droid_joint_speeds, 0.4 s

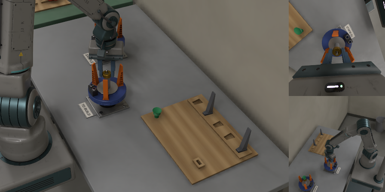R joints -57 16 -39 128 15 41 127, 401 141 144, 0 0 -100, -87 49 0, 29. Torso joints 552. Base. Camera -85 -939 1113, 38 64 -67, 88 -48 4

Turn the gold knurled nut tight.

[-0.02, 0.01, -0.03, 0.00, 0.03, 0.00, 0.18, 1.00, 0.000, 0.000, 0.000, 0.000]
